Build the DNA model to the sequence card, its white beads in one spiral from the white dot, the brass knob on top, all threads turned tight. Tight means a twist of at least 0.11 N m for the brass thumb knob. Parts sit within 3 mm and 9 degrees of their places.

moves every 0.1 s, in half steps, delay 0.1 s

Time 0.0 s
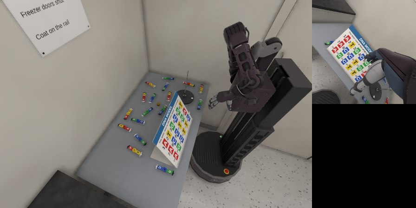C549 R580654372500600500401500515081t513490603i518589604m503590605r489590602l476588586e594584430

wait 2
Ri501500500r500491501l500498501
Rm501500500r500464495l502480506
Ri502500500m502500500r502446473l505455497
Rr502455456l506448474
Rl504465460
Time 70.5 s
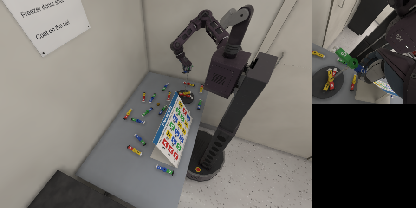C549 R551669475500600500580500440014t513525604i521552605m504551606r492536547l482535542e580596517

R500516497
R500518497
R500518497
R500518497
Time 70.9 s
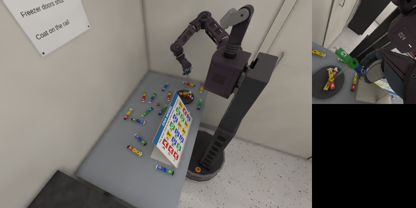C549 R551672475500600500580500440014t513525604i521552605m504551606r492536547l482535542e579598517

R500518497e493506498
R500512497
hold
R500500497
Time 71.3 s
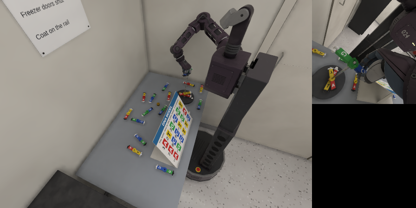C549 R551675475500600500580500440014t513525604i521552605m504551606r492536547l482535542e578599517

hold
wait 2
R500514497t500519493i498491497
R500532497
R500554497500502500500
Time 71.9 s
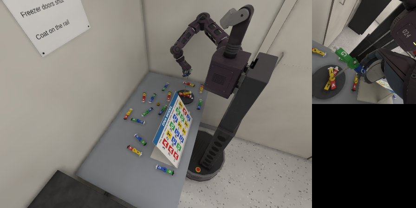C549 R551677475500600500580500440014t513525604i520552605m504551606r492536547l482535542e577600517

R499568499e480538499
R499574499e479540498
R500576497e477546496
R500574497e482554498
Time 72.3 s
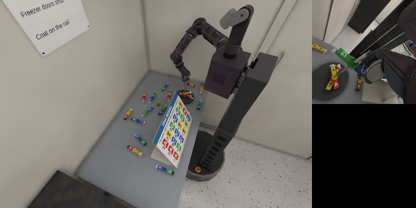C549 R551691475500600500579500439014t512525604i520552605m504551606r492536547l482535542e574608517

R500576497e491566503
R500574497e493568501
R499574499
R499576499e495566494
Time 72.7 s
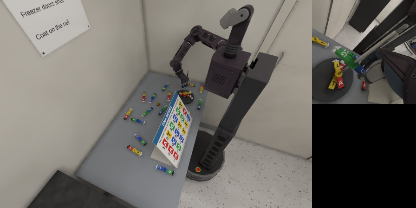C549 R551706475500600500579500439014t512525604i520552605m504551606r492536547l482535542e571620517

R500576497e499568493
R501576499
R501572499
R500560497
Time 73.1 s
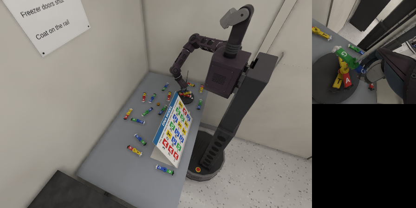C549 R551722475500600500579500439014t512525604i520552605m504551606r492536547l482535542e570633516

R500544497e506544492
R499530499e510536496
R500520500e506522497
hold
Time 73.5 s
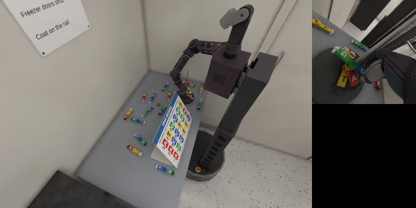C549 R551730475500600500579500439014t512525604i520552605m504551606r492536547l482535542e571642514

R500502497
R500500497
hold
hold
Rt500510498i499495499m500495498
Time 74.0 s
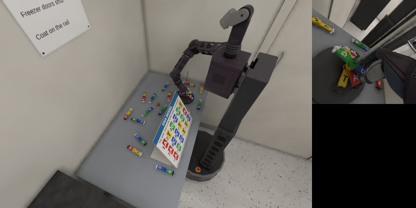C549 R551731475500600500579500439014t512525604i520552605m504551606r492536547l482535542e571643513

Rt501500500i500500501m500499500
Rt500498500i500502500m500502500
Rt500496500i500504500m500504500
Rt500494499i500508499m500510499r500500501l500500501
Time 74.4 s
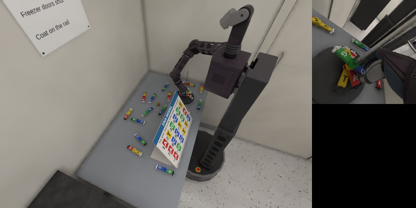C549 R551731475500600500579500439018t513522604i520553605m504552606r492536547l482535542e571643513

Rt500494500r500497503l500499502
Rt500497500i500505500m501506500r500498505l501498505
Rr500499503l500499504
R500486497t500501500m501500500r500500502
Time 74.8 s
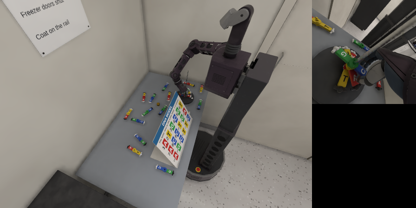C549 R551731475500600500579500439031t512517604i520560605m505561605r492534551l482533546e571643513

R499464496r500501503l500500501
R489440483l500500501
R470428459r500501503l501500501
R459432445r500500502l500500501e460462483
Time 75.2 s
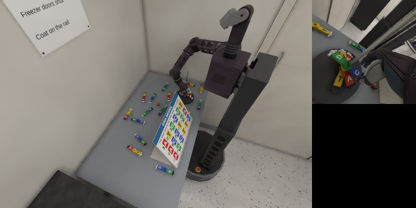C549 R549723473500600500579500439031t513518604i520561605m505561605r492534554l482533548e571639515

R461448446l500500501
R472466461r500499501l500500501
R487484480l501500502
hold
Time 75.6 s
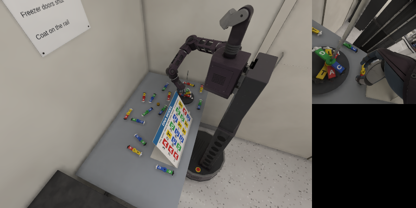C549 R542714464500600500579500439031t513518604i520561605m505561605r492534555l482533549e564634511

hold
hold
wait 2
R500502497
hold
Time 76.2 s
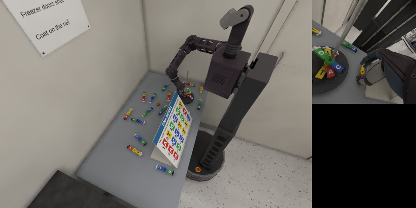C549 R542713464500600500579500439031t513518604i520561605m505561605r492534556l483533550e563634511

hold
hold
B501500503
B504500513
R500500497 B507500528
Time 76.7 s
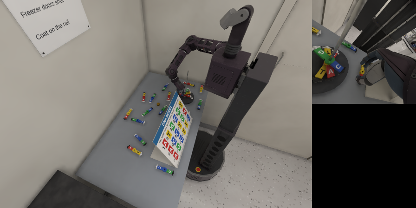C549 R542714464500600500580500440031t513518604i520561605m505561605r492534556l482533550e563634511

B511501542
B514501554
B517501564
B519501570
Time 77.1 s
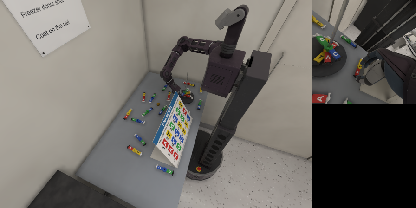C549 R531714458500600500587500451031t513518604i520561605m505561605r492534556l482533550e548634508

B520501573
B519502572
B518502569
B516501563
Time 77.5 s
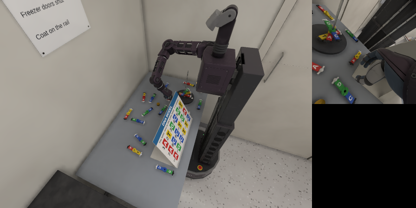C549 R514714446500600500596500471031t513518604i520561605m505561605r492534556l482533550e520634499

B514501554
B511501541
B507500527
B503500513
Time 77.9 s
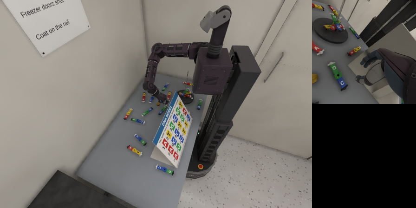C549 R504714436500600500599500485031t513518604i520561605m505561605r492534556l482533550e501634488

hold
hold
hold
hold
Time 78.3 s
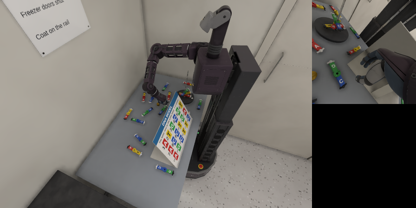C549 R504714435500600500599500487031t513518604i520561605m505561605r492534556l482533550e499634487

R503502522500504500500
R506504550500506500500
R510508584500510500500
R510510602500514500500e546490580
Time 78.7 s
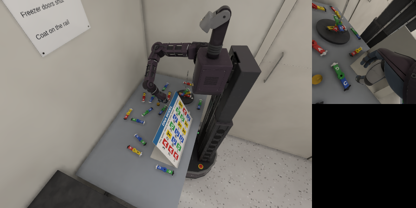C549 R505714442500600500599500484030t513518604i520561605m505561605r492534556l482533550e501634491

R511512615500516500500e555484586
R511512617500516500500
R513512614502516500500
R512512612502516500500
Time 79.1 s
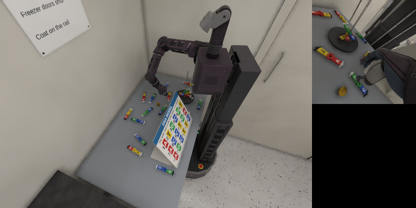C549 R506717465500600499596500473030t513518604i520561605m505561605r492534556l483533550e511632507

R511512615502514500500e563490557
R511512615502514501500e559492548
R510514613502514501500e552496539
R510518611502516500500
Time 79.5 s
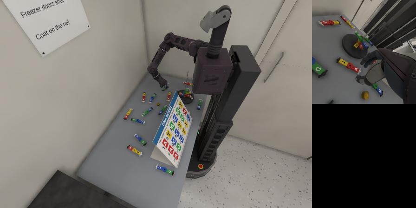C549 R509719488500600500593500463030t513518604i520561605m505561605r492534556l482533550e524631519

R509530609500514500500
R509542597500512500500
R506554560502508500500
R504556524
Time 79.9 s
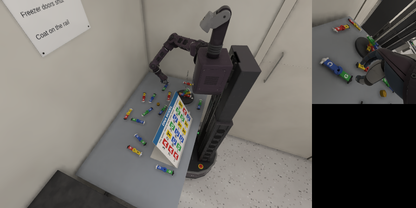C549 R510726509500600499589499455030t513518604i520561605m505561605r492534556l483533550e532634524

R500540502
R499516496
R499500496500500502500
R501498498
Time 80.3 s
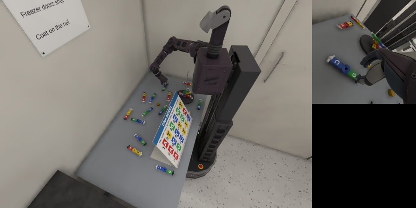C549 R510733510500600500589500454030t513518604i520561605m505561605r492534556l482533550e531639522

Re496494499
hold
hold
hold
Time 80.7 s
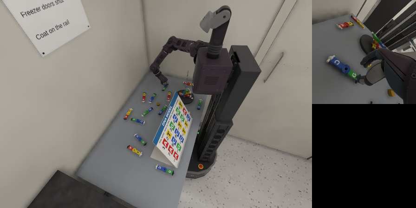C549 R511733510500600500589500454030t513518604i520561605m505561605r492534556l483533550e530639522

R499522496
R499544496
R499554496
R499546496
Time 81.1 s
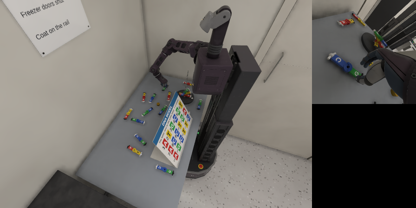C549 R510739510500600500589500454030t513518604i520561605m505561605r492534556l482533550e529642520

R501534498
R504524499
R501512498
hold
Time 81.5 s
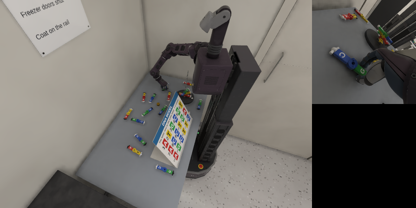C549 R510745510500600500589500454030t513518604i520561605m505561605r492534556l482533550e527648516

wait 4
R500498500
hold
hold
R501498498
hold
hold
Rt500504500i500495500m500495500
